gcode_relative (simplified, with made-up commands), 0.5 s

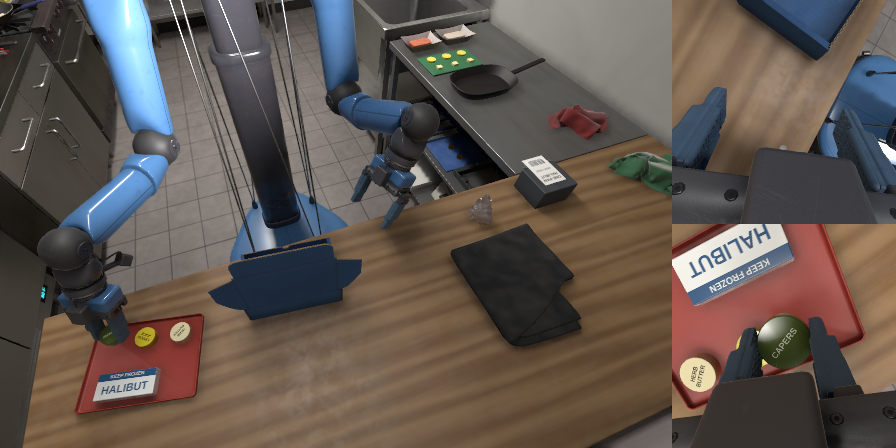R 531 -443 860, 31 -16 -94, -45 -89 1, 42. L 473 171 931, 16 -49 -86, -95 -31 0, 94. Base. Camera 920 -63 1553, -57 18 -80, 34 94 -3

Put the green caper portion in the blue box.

T1 G91 G1 X-44.8 Y98.2 Z20.3 A0.0 B0.1 C4.3 S40.8
